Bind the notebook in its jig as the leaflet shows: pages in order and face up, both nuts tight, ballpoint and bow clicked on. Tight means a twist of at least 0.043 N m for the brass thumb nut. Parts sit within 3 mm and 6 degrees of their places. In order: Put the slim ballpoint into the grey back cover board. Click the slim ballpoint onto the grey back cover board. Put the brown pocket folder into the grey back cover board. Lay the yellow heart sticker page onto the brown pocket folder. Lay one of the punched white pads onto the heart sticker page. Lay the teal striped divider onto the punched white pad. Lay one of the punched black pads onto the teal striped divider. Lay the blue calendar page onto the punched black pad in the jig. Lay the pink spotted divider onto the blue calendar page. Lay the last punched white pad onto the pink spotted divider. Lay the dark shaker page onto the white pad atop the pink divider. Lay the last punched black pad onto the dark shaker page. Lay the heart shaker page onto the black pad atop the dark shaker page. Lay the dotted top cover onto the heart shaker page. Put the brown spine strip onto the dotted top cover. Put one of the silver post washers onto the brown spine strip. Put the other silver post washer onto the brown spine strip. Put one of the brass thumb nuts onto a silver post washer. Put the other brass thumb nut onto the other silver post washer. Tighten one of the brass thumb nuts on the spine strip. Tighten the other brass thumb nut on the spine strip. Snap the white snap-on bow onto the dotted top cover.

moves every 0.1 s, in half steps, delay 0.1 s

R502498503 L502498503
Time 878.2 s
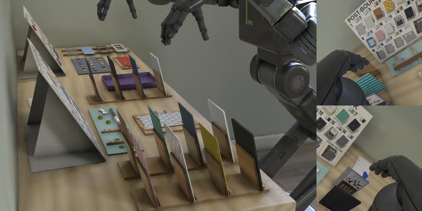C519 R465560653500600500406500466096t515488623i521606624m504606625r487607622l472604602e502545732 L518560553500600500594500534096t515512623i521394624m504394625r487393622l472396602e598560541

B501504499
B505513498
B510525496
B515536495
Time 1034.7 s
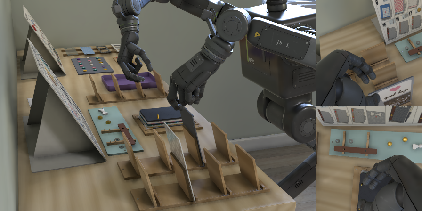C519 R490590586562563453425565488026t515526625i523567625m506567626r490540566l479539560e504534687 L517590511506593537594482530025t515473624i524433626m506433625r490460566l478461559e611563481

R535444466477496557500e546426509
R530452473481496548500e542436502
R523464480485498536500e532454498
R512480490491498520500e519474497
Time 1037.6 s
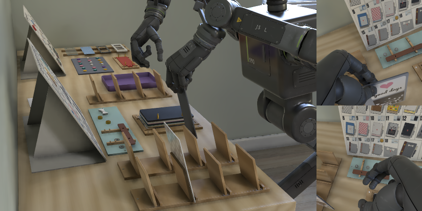C519 R495581579538574445408532478026t515526625i523567625m506567626r490540566l479539560e513521688 L512588540507593537594481530000t515458624i523448626m506447624r490460560l479460555e591554484

L454498598505500482500r500499497l500499498
L464498570504500483500
L480498536504500491500
L493498514502500496500r499499499l500499499
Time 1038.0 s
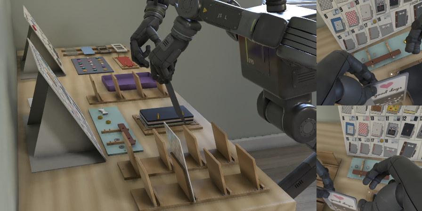C519 R495581579538574445408532478026t515526625i523567625m506567626r490540566l479539560e514521688 L504588558517590540591470529000t515458624i523448626m506447624r490459557l479459552e574549491

L501498502
hold
Lr500499499l500500499
R506506498497502499500t500506500i500495500m500494500
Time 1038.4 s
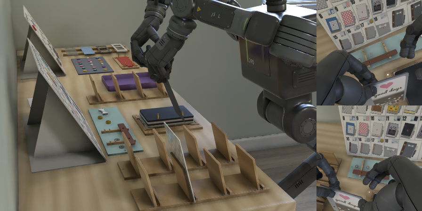C519 R495581579538574445408531478026t515526625i523567625m506567626r490540566l479539560e514521688 L504588558518590541590469529000t515458624i523448626m506447624r490458557l478458552e574549491

R517522489494506499500
R524534482494510499500t500505500i500495500m500494500
R528538477494510499500t500505500i500495500m500494500
R523530483494508499500t500505500i500495500m500494500e499492472
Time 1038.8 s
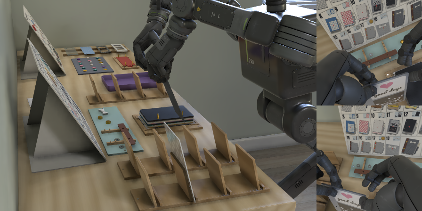C519 R498586576536572441407532481014t515532625i523562625m506561626r490540566l479539560e515518683 L503588559518590541590469529000t515458624i523448626m506447624r490457556l478458551e574549491

R513516491t500505500i500495500m500494500
Rt500505500i500494500m500494500
Rt500505500i500494500m500495500
Rt500505500i500494500m500498500
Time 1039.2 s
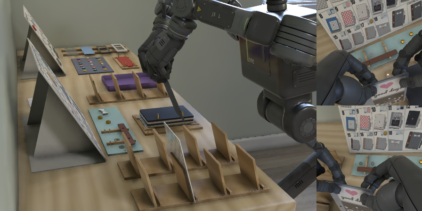C519 R500589574535571439407532483002t515538625i524555626m506554626r490540566l479539560e514518681 L503588558518590541591469529000t514458624i523448626m506447624r490457556l478458551e574549491

Rt500508497i499496498m500495497
Rt502523490i497490495m499488493r500501498l500500498
R502498503t505535480i496484491m498482489r500500497 Lt504471486i497516493m499513493
Rt505537478i496482491m498481488r500500497l501500497 Lt501489496i499506498m500505498
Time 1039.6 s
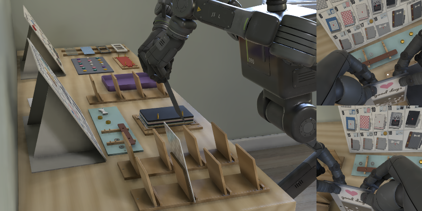C519 R500589574535571439407532483000t515541624i523553625m506552626r490541565l479539559e514518681 L503588558518590541591469529000t514458624i523448626m506447624r490457556l478458551e574549491

Rt505537478m498480487r500500497 Lt500501500i501500500m499500500
Ri493482491r500500497l501501498 Lt500501500i501499500m498499500
Rt505536479i496481490r500500497l500500498 Lt499501499i500499499m499498499
Rr500500497l500500498 Lt500501499i500498499m500498499
